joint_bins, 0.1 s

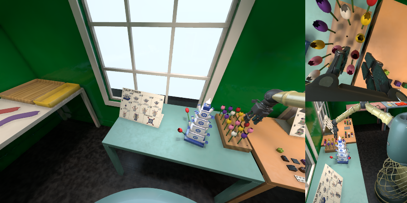R joints 119 50 35 79 -65 -58 13, 850 -529 200, 11 1 -99, 4 -100 0, 44. Torso joints 650. Base. Camera 134 22 792, 76 21 -61, 27 -96 0

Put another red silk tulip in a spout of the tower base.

125 127 127 128 128 131 128 101 128 128 128 128
